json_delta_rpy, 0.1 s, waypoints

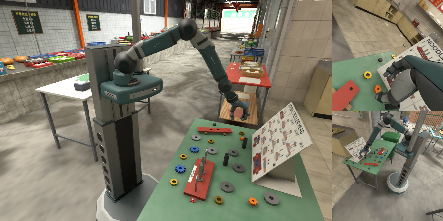R 503 459 136, -1 -1 -100, 71 70 -1, 41, tips 15 18 125, 24 75 125, 6 75 125. Base. Camera 855 -537 652, -62 65 -44, 72 69 1

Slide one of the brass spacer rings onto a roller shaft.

{"arm": {"position": {"x": 11.2, "y": 68.2, "z": -32.3}, "rotation": {"roll": 0.3, "pitch": -0.2, "yaw": 3.2}, "thumb": {"thumb_x": 0.2, "thumb_y": 0.5, "thumb_z": 0.4}, "index": {"index_x": 0.0, "index_y": 0.2, "index_z": 0.0}, "middle": {"middle_x": 0.0, "middle_y": 0.2, "middle_z": 0.1}}}
